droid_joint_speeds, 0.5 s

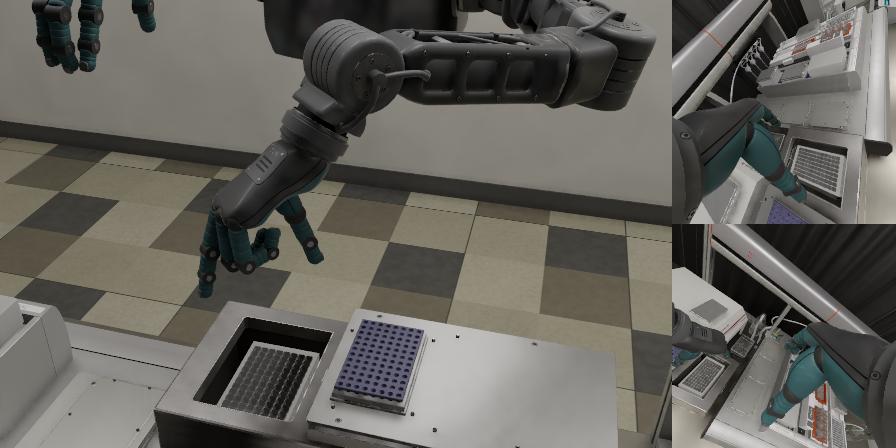R joints 108 22 -76 75 -108 92 -129, 633 -71 1387, 0 0 -100, 100 0 0, 96, tips 15 -12 123, 21 106 124, 4 106 125, -13 107 122. L joints 85 28 -75 74 81 -65 -2, 670 78 1175, 1 4 -100, -70 72 3, 72, tips 15 12 123, 15 -106 123, 6 -43 75, -10 -40 66. Torso joints 457. Base. Camera 1233 334 1604, -81 -26 -52, -30 96 -1

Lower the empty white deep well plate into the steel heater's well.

[0.00, 0.00, 0.00, 0.00, 0.00, 0.00, 0.00, 0.00, 0.000, 0.000, 0.000, 0.000, 0.000, 0.000, 0.000, 0.000, 0.000, 0.000, 0.000, 0.000, 0.07, -0.01, -0.02, -0.02, 0.05, -0.03, 0.00, 0.25, 0.000, 0.000, 0.000, 0.000, 0.000, 0.000, 0.000, 0.000, 0.000, 0.000, 0.000, 0.000, 0.000, 0.000, 0.000, 0.000]
